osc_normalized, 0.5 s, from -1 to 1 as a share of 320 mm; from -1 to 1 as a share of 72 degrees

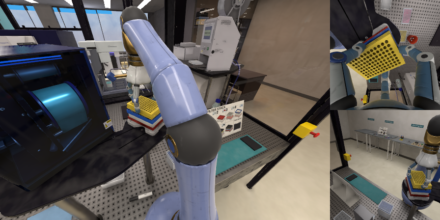R 422 57 537, 7 3 -100, 90 -44 5, 83, tips 0 -56 146, 37 20 146, -44 25 146. Base. Camera 22 117 765, 76 -31 -57, -38 -92 0

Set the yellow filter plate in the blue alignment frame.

[0.000, -0.001, -0.031, -0.018, 0.030, -0.001, 0.04, 0.000, 0.000, 0.000, 0.000, 0.000, 0.000, 0.000, 0.000, 0.000, 0.000, 0.000, 0.000]
